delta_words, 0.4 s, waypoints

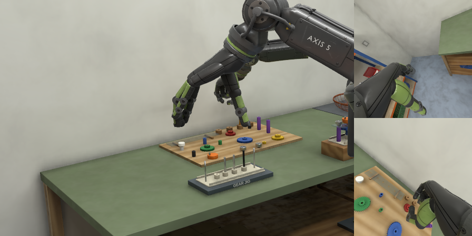R 146 527 2059, -2 100 1, -59 -2 81, 10, tips 17 29 106, 18 65 108, 7 44 74, -10 41 66, -21 39 60. L 49 292 1043, 0 100 0, 94 0 -34, 96, tips 15 12 123, 21 -106 124, 4 -106 125, -13 -107 122, -28 -104 102. Base. Camera 1517, -2 26 96, 100 6 0

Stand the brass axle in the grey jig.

R right 49 down 15 away 110 cw 6 tipright 1 open 1t500499500i500500500m500500500r500500500l500500500 L right 0 tipaway 0 B500500500
